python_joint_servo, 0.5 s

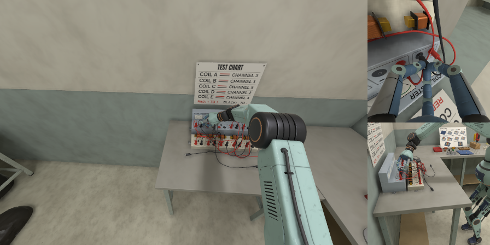R joints 3 49 68 62 46 -106, 720 121 120, 41 61 -67, 30 61 74, 4, tips 0 -16 147, 7 0 142, -8 0 143. Torso joints 282. Base. Camera 55 215 691, 75 5 -66, 6 -100 0
arm.servo_j([0.053, 0.860, 1.179, 1.086, 0.807, -1.849])
arm.gripper.move(0.004)
arm.move_thumb(0.000, -0.016, 0.147)
arm.move_index(0.007, 0.000, 0.142)
arm.move_middle(-0.008, 0.000, 0.143)
torso.move(0.282)
base.move(0.000, 0.000, 0.000)

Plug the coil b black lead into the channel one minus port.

arm.servo_j([0.057, 0.888, 1.180, 1.104, 0.798, -1.881])
arm.gripper.move(0.006)
arm.move_thumb(0.000, -0.015, 0.146)
arm.move_index(-0.009, -0.004, 0.132)
arm.move_middle(0.008, -0.004, 0.132)
